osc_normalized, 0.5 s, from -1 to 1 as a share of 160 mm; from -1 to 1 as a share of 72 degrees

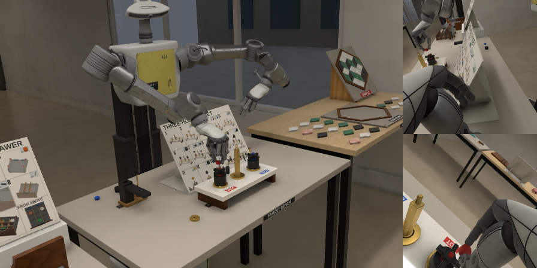R 673 -149 170, 0 0 -100, 98 21 0, 7, tips 16 33 134, 17 66 136, 7 48 70, -11 45 62. L 405 306 220, -41 -12 -91, -28 96 0, 54, tips 13 -16 134, 25 -86 135, 7 -86 135, -11 -44 71. Base. Camera 1692 -1121 717, -72 63 -30, 67 74 -6

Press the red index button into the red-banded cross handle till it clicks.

[-0.030, 0.050, -0.097, -0.003, -0.003, -0.008, 1.00, 0.000, 0.000, 0.000, 0.000, 0.000, 0.000, 0.000, 0.000, 0.000, 0.000, 0.000, 0.000, 0.000, 0.000, 0.000, 0.000, 0.000, 0.000, -0.03, 0.000, 0.000, 0.000, 0.000, 0.000, 0.000, 0.000, 0.000, 0.000, 0.000, 0.000, 0.000, 0.000, 0.000, 0.000]
